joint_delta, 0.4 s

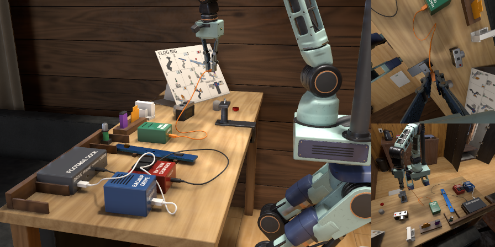R joints -14 16 -47 96 5 70 73, 434 -221 246, -3 -13 -99, 96 -26 1, 13. Torso joints 241. Base. Camera 143 1332 506, 24 -92 -30, -97 -25 -1

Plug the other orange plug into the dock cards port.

R368402573567422500524494
